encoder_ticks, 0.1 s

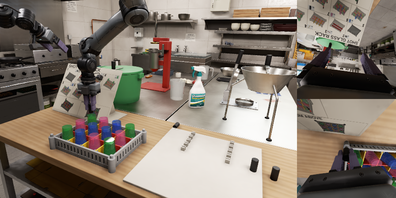R joints 62 -6 -118 69 -58 -18 -23, 347 59 956, 1 0 -100, 18 -98 0, 20. L joints -29 56 -2 137 -12 -53 66, 423 309 1216, 77 0 -64, 0 100 0, 94. Torso joints 717. Base. Camera -406 -550 1307, 88 36 -31, 38 -92 3
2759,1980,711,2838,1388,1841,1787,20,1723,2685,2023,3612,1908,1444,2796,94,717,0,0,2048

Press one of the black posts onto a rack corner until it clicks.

2743,1972,699,2811,1407,1840,1771,0,1723,2685,2023,3612,1908,1444,2796,94,717,0,0,2048
